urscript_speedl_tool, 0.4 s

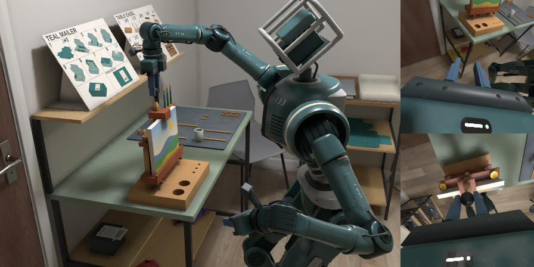R -174 451 1449, -1 100 0, 30 0 96, 29. L 70 668 967, -48 48 73, 83 1 55, 32. Base. Camera 835, -1 39 92, 100 3 0

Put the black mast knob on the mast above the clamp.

speedl(in_tool([0.002, 0.001, 0.022, 0.00, 0.00, 0.00]), a=5) # right
rq_move(255) # right
speedl(in_tool([0.000, 0.000, 0.000, 0.00, 0.00, 0.00]), a=5) # left
rq_move(181) # left
set_base([0.000, 0.000, 0.000])
